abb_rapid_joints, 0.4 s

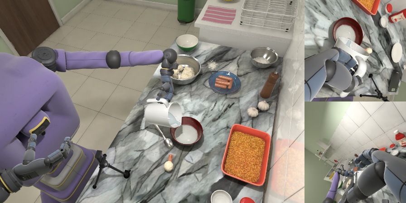R joints 62 32 -18 119 89 -65 89, 450 -86 468, -29 95 -7, 95 28 -13, 83, tips 17 -11 104, 26 92 107, 7 92 107. L joints 70 41 -32 51 97 -99 64, 596 336 227, -25 -95 -18, -49 -4 87, 3, tips 17 -30 105, 26 -49 107, 7 -49 107. Torso joints 321. Camera 882 -226 1004, -32 54 -78, 91 41 -8
T_ROB_R: MoveAbsJ [61.7,32.4,-17.8,119.4,89.0,-64.8,89.0], vmax, fine, tool0;
T_ROB_R: g_MoveTo 82.6;
T_ROB_R: Set_thumb [16.7,-10.8,104.2];
T_ROB_R: Set_index [26.3,91.7,106.6];
T_ROB_R: Set_middle [7.2,91.7,106.6];
T_ROB_L: MoveAbsJ [70.0,41.3,-31.5,50.8,97.0,-99.1,63.9], vmax, fine, tool0;
T_ROB_L: g_MoveTo 3.4;
T_ROB_L: Set_thumb [16.8,-30.1,105.3];
T_ROB_L: Set_index [26.3,-49.0,106.7];
T_ROB_L: Set_middle [7.2,-49.1,106.7];
Set_torso [321.4];

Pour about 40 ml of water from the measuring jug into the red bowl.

T_ROB_L: MoveAbsJ [70.4,41.1,-31.7,50.4,96.9,-99.4,63.9], vmax, fine, tool0;
T_ROB_L: g_MoveTo 0.0;
T_ROB_L: Set_thumb [21.4,-56.9,92.4];
T_ROB_L: Set_index [26.3,-26.5,93.0];
T_ROB_L: Set_middle [7.2,-37.1,100.7];
